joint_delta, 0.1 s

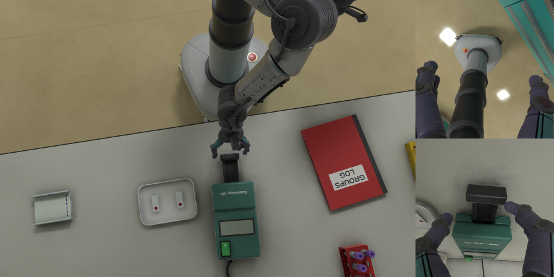R joints 105 4 -41 115 -43 34 -17, 261 -405 57, 24 -31 -92, 66 75 -8, 56, tips 0 -37 96, 8 24 97, -8 35 98. L joints 104 1 66 99 101 65 2, 273 -37 134, 0 0 -100, 0 -100 0, 83, tips 0 50 96, 8 -49 97, -8 -49 97. Torso joints 388. Camera 318 -569 938, -13 18 -98, 81 59 0

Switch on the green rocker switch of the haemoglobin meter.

R529449456530501491469510t500497500i500513500m500503499 L500499500499500500500500
